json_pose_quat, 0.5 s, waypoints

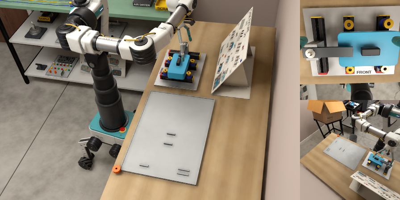R 427 137 147, 0 0 -100, -40 -92 0, 175, tips 0 -97 199, 83 48 199, -83 48 199. Base. Camera 1021 -1274 1375, -34 60 -72, 91 40 -9
{"arm": {"position": [0.427, 0.137, 0.147], "rotation": [0.001, 0.979, -0.203, 0.001], "gripper": 0.175, "thumb": [0.000, -0.097, 0.199], "index": [0.083, 0.048, 0.199], "middle": [-0.083, 0.048, 0.199]}, "base": [0.000, 0.000, 0.000]}

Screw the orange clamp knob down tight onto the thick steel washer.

{"arm": {"position": [0.426, 0.063, 0.143], "rotation": [-0.007, 0.987, -0.158, 0.005], "gripper": 0.140, "thumb": [0.000, -0.075, 0.200], "index": [0.064, 0.037, 0.200], "middle": [-0.064, 0.037, 0.200]}, "base": [0.000, -0.001, 0.000]}
